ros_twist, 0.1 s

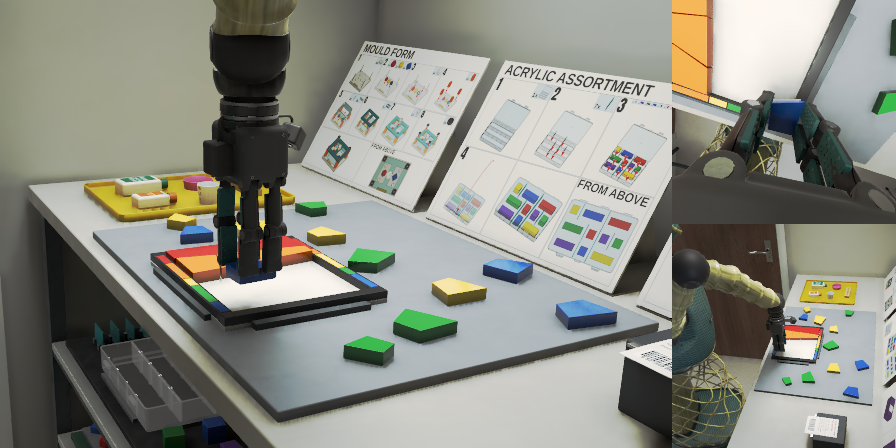R 543 -168 939, 0 0 -100, -14 -99 0, 36. Base. Camera -28 -915 1236, 66 70 -27, 73 -68 3

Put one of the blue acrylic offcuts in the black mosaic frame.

twist: {linear: {x: -0.004, y: 0.016, z: -0.029}, angular: {x: 0.04, y: 0.01, z: -0.25}}
gripper: {position: 0.027}
cmd_vel: {linear: {x: 0.000, y: 0.000}, angular: {z: 0.00}}
